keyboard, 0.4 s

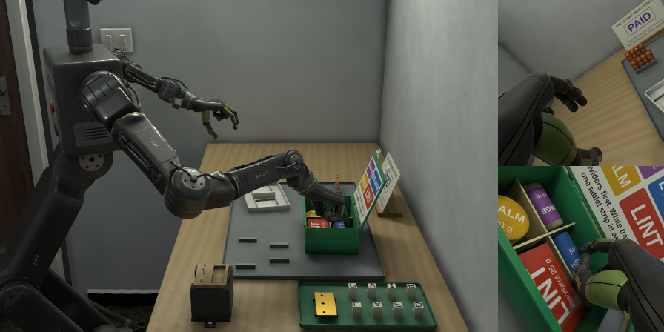R 197 720 1419, 9 98 -17, 93 -2 36, 0, tips 33 78 95, 29 108 122, 5 40 64, -10 38 59, -22 37 55. L -92 602 1933, 42 91 2, -91 42 -5, 58, tips 15 -10 124, 24 -83 125, 6 -83 125, -10 -40 66, -21 -39 60. Base. Camera 778, -1 35 94, 100 2 0

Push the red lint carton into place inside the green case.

R> a5 r17 i2 q11 j2 index 0 1 0
